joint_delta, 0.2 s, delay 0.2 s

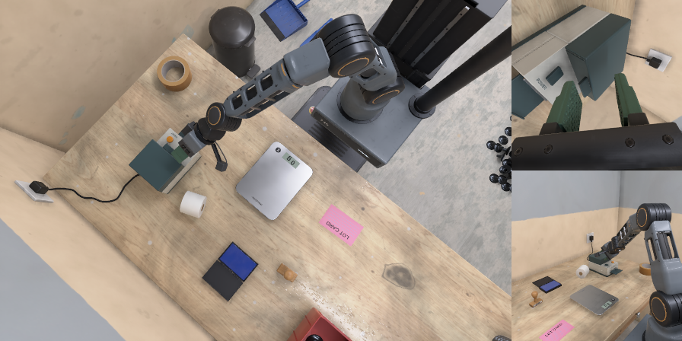R joints 32 27 103 93 7 -30, 579 -298 1034, 71 -30 -64, 69 9 72, 42. Torso joints 520. Camera 605 3 1967, -13 -11 -99, -65 76 0

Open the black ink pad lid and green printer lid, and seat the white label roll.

R586560428337652720500
